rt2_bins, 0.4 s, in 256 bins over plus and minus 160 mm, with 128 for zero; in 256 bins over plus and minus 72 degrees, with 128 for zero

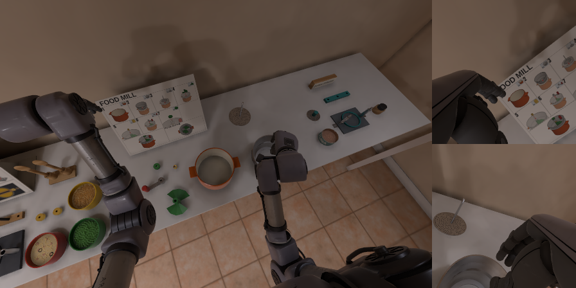R 387 -327 207, 17 -10 -98, 78 -60 19, 24, tips 15 28 124, 22 66 126, 5 66 125, -11 40 66, -27 38 59. L 601 236 362, 0 0 -100, -100 0 0, 96, tips 15 12 123, 26 -105 124, 5 -106 125, -16 -106 122, -40 -102 103. Base. Camera 215 -21 830, 38 -14 -92, -35 -94 0

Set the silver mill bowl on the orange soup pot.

0 77 131 80 116 115 145 193 128 128 128 128 128 128 128 128 128 128 128 128 128 128 128 128 128 128 128 128 128 0 128 128 128 128 128 128 128 128 128 128 128 128 128 128 128 128 128 128
